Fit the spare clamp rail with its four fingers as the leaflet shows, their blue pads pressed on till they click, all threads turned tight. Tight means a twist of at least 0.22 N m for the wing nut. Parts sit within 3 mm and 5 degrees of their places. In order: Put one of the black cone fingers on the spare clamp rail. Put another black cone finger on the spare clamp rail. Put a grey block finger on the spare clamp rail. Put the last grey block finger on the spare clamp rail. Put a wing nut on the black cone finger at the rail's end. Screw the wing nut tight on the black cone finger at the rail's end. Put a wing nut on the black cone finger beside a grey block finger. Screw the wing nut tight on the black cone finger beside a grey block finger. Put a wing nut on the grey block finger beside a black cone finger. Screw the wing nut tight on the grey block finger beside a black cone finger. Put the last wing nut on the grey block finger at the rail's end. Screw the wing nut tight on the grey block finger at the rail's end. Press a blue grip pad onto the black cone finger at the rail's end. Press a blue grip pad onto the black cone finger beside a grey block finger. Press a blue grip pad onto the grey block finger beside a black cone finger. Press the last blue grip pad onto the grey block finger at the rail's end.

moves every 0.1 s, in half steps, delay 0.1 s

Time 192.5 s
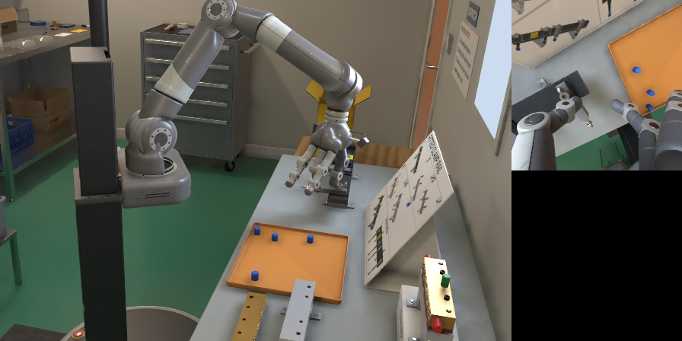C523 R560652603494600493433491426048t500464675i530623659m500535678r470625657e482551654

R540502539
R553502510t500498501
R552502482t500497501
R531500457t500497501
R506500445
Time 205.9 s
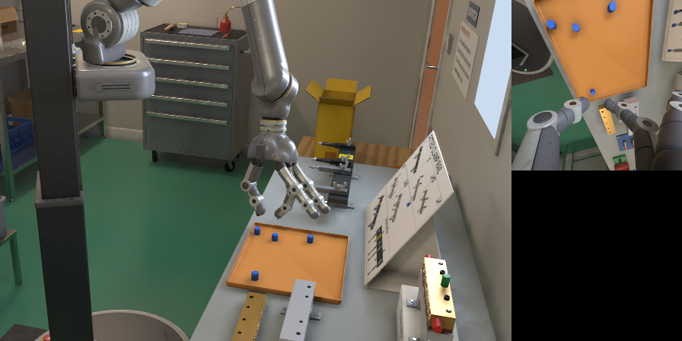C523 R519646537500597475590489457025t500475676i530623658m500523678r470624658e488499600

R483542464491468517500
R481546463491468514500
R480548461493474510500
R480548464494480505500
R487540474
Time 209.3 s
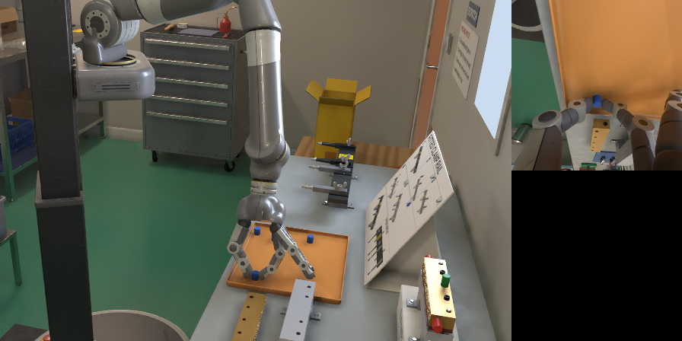C523 R513676523495594466599500487011t500483675i530619662m500516677r470621660e499524591

Rt500511496i500491507m500481492r500492506
Rt500509497i500492506m500484494r500492506
Ri500492505r500492505
Ri500496502r500492505
Ri500497502r500492505
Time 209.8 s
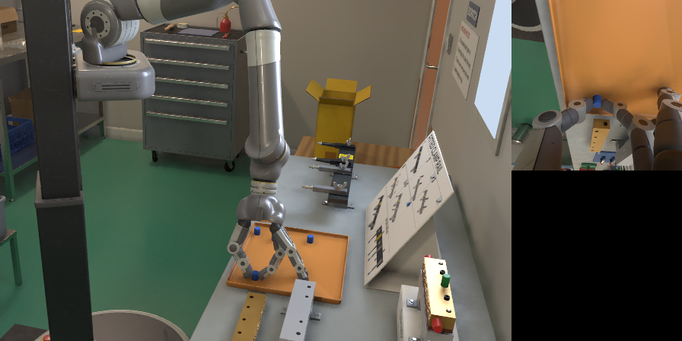C523 R513676523495594466599500487011t500482675i530607671m500517677r470608669e499524591

R500496500i500494503r500492505
R499480501r500492505
R500462508i500496502r500492504
R503456533500500497500i500496502
R509462560499504493500
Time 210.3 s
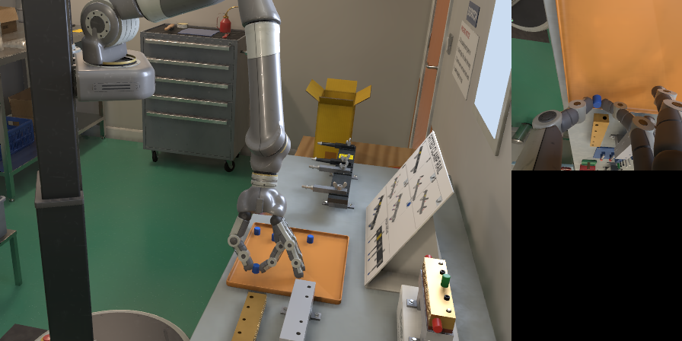C523 R514669527496594466599499487011t500482675i530601674m500517677r470597675e497517594

R516472584498510486500i500496502r500498501
R519482597499514479500t500512495i500497501m500480491
R517490600501518475500t500514494m500477489
R515494598501520472500t500517493i500498501m500473487
R515496595501522472500t500519491m500470485
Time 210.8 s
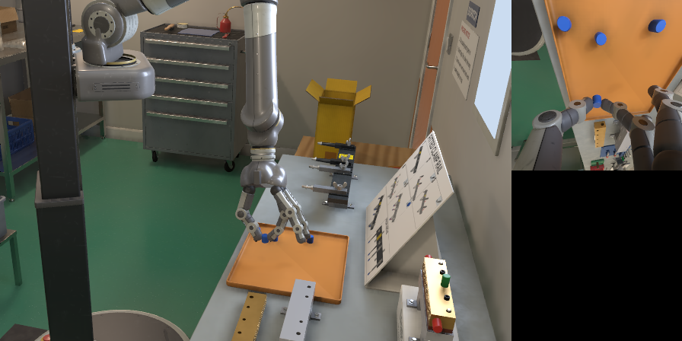C523 R519664552511593465594479473011t500483675i530596676m500516677r470595676e496508611

R517498594504522472500t500521490m500467482
R514500591507522472500t500522489i500499500m500465481
R514500588507522472500
R514498585507522472500
R514500585508522473500e498496513
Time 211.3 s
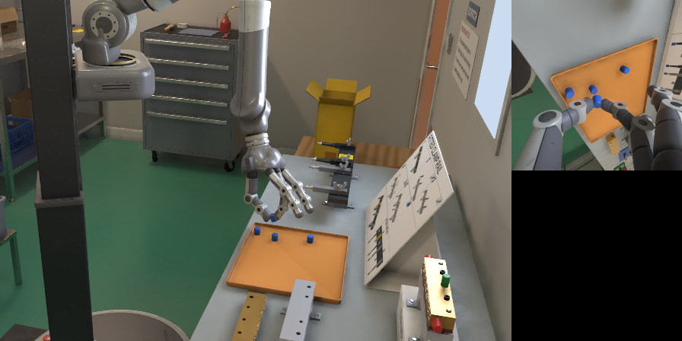C523 R524663578528589465577457452010t500483674i530594676m500516677r470595676e495505621

R513500581511522473500e501500510
R513500578511522473500e504504516
R513500581511522473500
R514500583512520472500
R514500580514520474500
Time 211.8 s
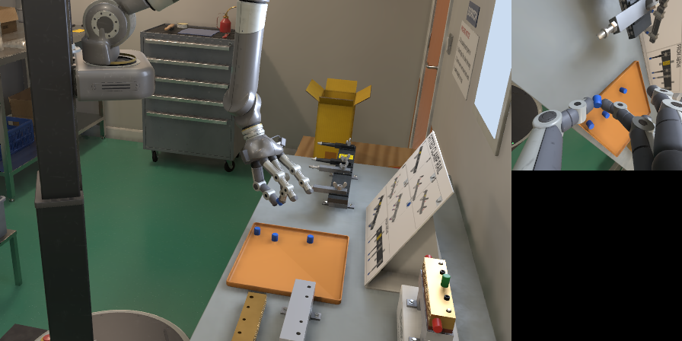C523 R528663601543584466551447433010t500483674i530595676m500516677r470595676e496506626

R514500577514520474500
R513500578514520474500
R513500581516520474500
R513498581516518474500
R513500581516518474500e507528537
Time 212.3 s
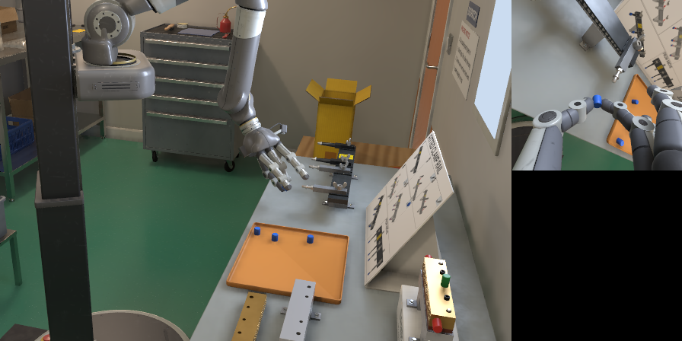C523 R533663623556576468523448418010t500483674i530595676m500516677r470595676e497511636

R516500581518518472500
R516500584518516472500
R516500587519514474500
R515500590521514472500
R515498592519514471500e498538557
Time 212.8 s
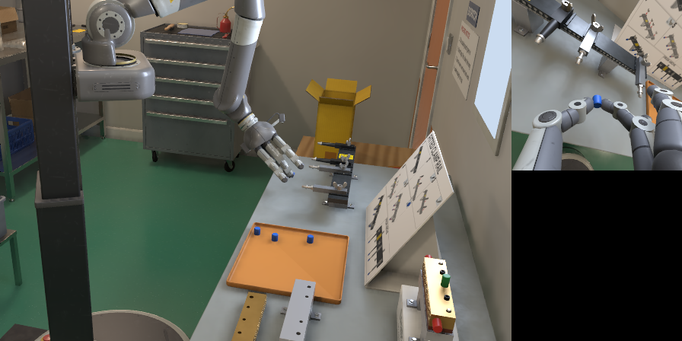C523 R538662647569566471497462408010t500483674i530595676m500516677r470595676e498520649

R517500597521512472500
R517500600521510472500
R518500604519508471500t500519492i500499500m500468483r500499500
R518500604518504472500t500517493m500471486e482548566
R519500603516502474500m500470484e483548557
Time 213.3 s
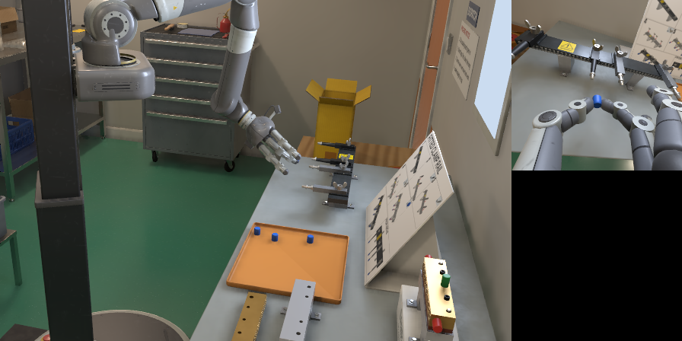C523 R543662676582551475481483403010t500483675i530594676m500516677r470594677e494532667

R521498601515502475500t500515494m500473487e480548555
R521500601514500476500t500511496i500498501m500480492r500498501
R522500597511498479500t500510496i500499501m500482492r500499501
R524498590508498485500
R525498573505498490500t500509497i500501500m500483493r500501500
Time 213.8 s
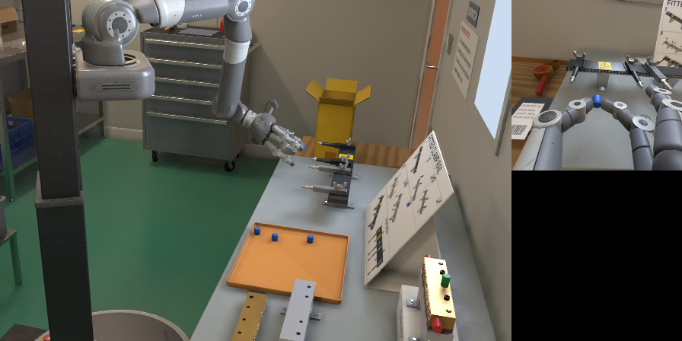C523 R550662703591536479478499402011t500482675i530593677m500516677r470593677e488545681

R524498552t500511495m500480491r500501499
R527498526t500514494i500501499m500476489e506514495
R525498506501498499500t500517493m500473487r500501499
R517500498t500519491m500470484
R506498497500498500500t500514494i500499501m500477489r500499501
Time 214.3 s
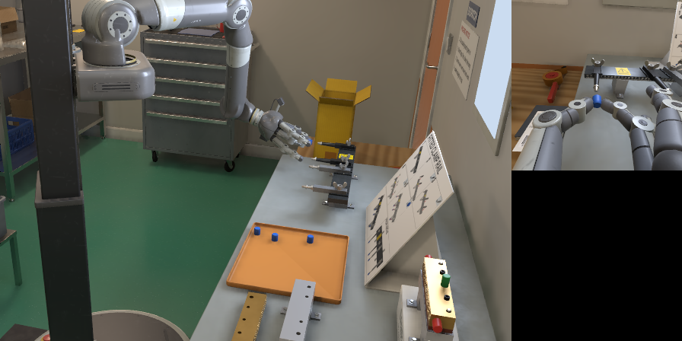C523 R556662711592534480479500402010t500483675i530594676m500516677r470594676e487549682

Rt500508497i500498501m500484494r500498501
Ri500499501r500499501
R499500499i500501500m500484493
Rr500501499
hold
hold
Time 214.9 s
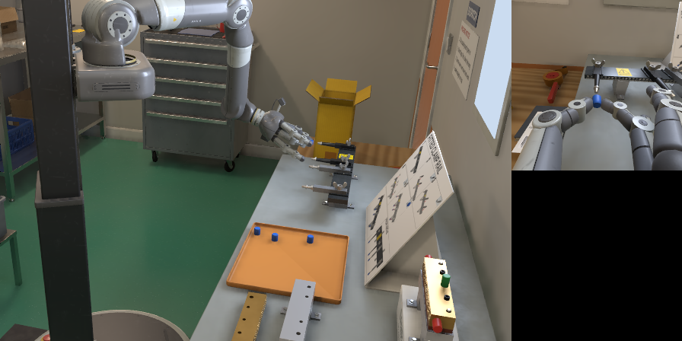C523 R557662711592534481479500402011t500482675i530594677m500516677r470593676e488549682

R506500500500504500500
R514500500501508501500
R514500500501506501500
R511500498500504500500
R510498496
R510498496
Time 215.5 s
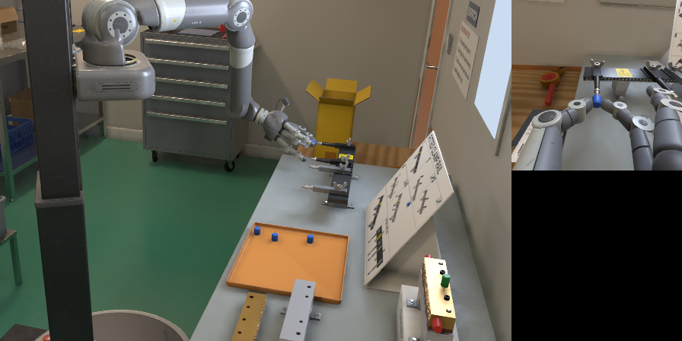C523 R560662711591535476475500403011t500482675i530594677m500516677r470594676e488550681

R510500496
R510500496
R510498496
R510498496
R510498496
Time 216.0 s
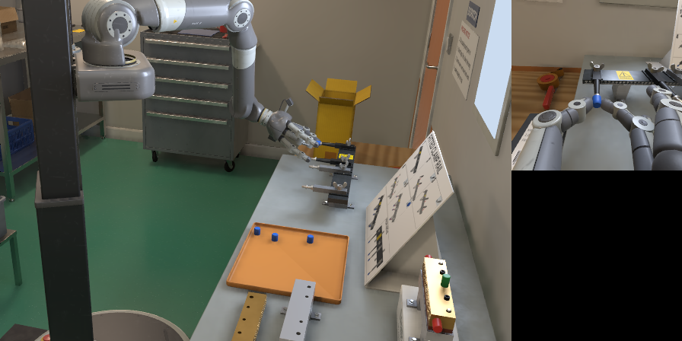C523 R563662710591535476475500403011t500482675i530594677m500516677r470594676e489551680

R510500496t500512495m500480491r500501500
Rt500514494i500501499m500477489
Rt500516493m500473487
Rt500518492m500470485
Rt500520491m500466483
Rt500521490m500465481
R503498497
R499498499
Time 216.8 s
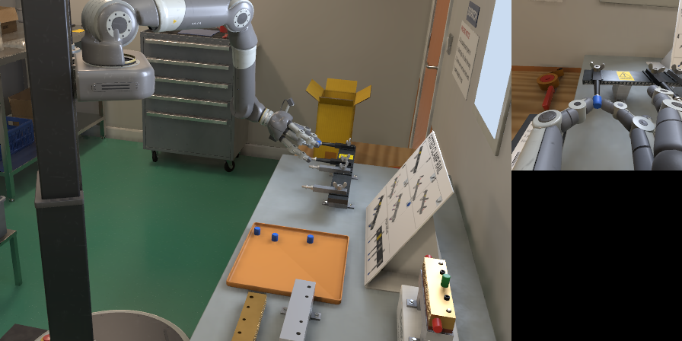C523 R563662710591535476475500403010t500483675i530595676m500516676r470595676e489551680

R496500498
R492498500
Rt500517493i500498501m500472487r500498501
hold
Rt500520491i500499500m500469484r500499500
R494500500t500522489m500466481
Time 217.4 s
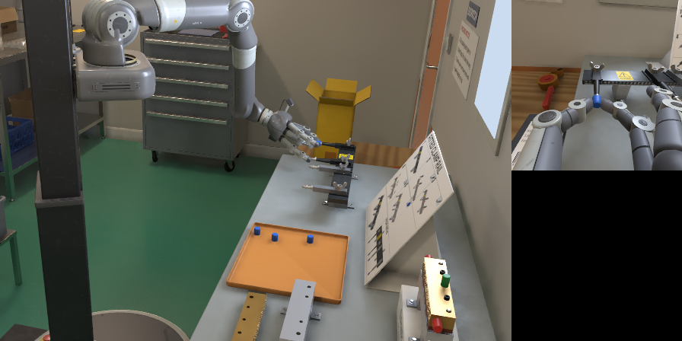C523 R563662710591535476475500403010t500482675i530593676m500516677r470593677e489551680

Rt500517493m500473487
R497500500t500506498m500491497
Rt500499500m500501500
Rt500498500m500502500
R499500499t500497500m500503500
Rt500496500m500503500
Rt500496500
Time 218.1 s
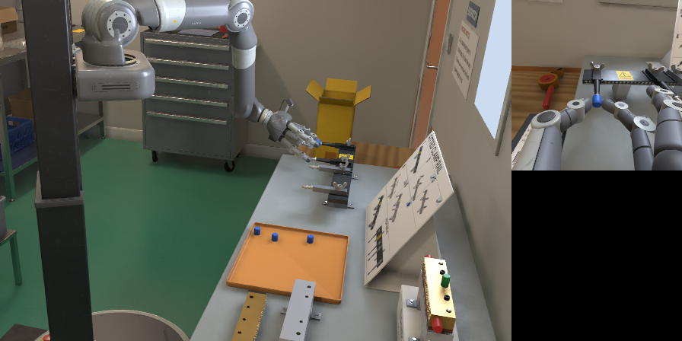C523 R563662710591535476475500403017t500479675i530594676m500519677r470593676e489551680

Ri500509496m500502500r500509496
Rt500497500i500519490m500502500r500519490
R496498501i500518490m500502500r500518490
R479498504i500519488r500516489
R459498500i500512491r500513490
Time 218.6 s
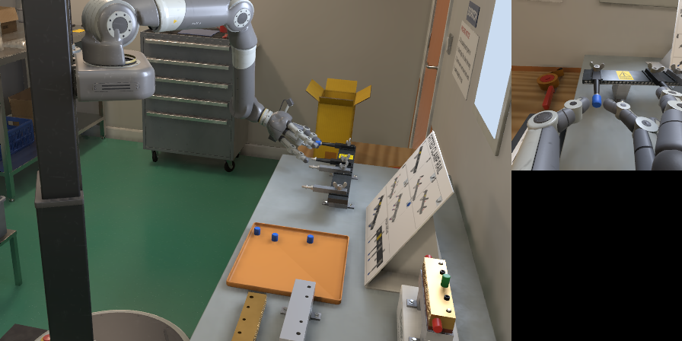C523 R562662710591535476475500403024t500475675i530611667m500522677r470611667e488550681

R451498477498500504500i500509493r500510492e500478497
R454498450497500508500i500504496e510468482
R460498422492502515500r500504497e518454467
R466496406486500524500i500504496e524444453
R471496401483498529500i500505496e529440437
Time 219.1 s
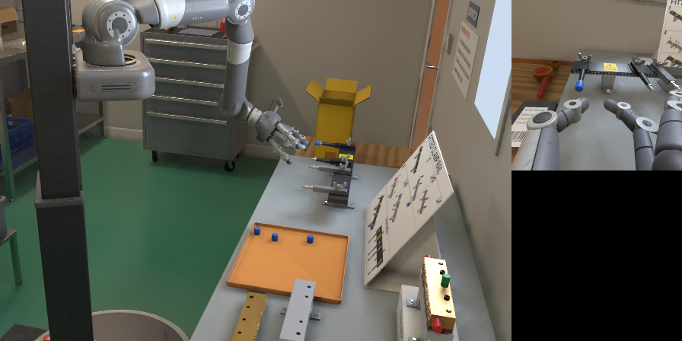C523 R550662698587542475475493403025t500475675i530621661m500523677r470624657e491540675

R476496404482496531500
R482496410479494530500
R484496416479492530500i500501499
R486498420479490530500e516460435
R486498423481490529500e515464434
